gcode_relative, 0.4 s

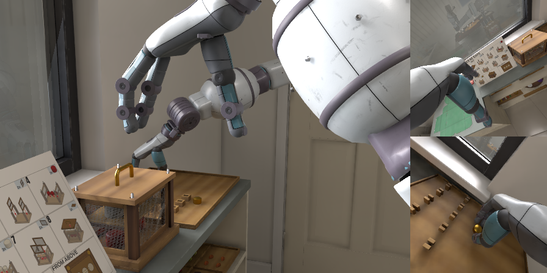R 872 -245 30, -4 0 -100, 100 7 -4, 31, tips 21 32 153, 33 84 154, 9 84 154. L 460 546 410, 0 1 -100, -100 2 0, 119, tips 21 14 152, 30 -130 154, 6 -130 154. Base. Camera 230 1171 543, 30 -93 -23, -95 -31 0

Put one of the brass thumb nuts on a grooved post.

T1 G91 G1 X0.3 Y0.1 Z-1.6 A0.0 B0.0 C0.0 S29.1
T1 M100 (thumb) -0.3 1.4 0.0
T1 M100 (index) 0.0 -1.3 -0.1
T1 M100 (middle) 0.0 -1.9 0.0
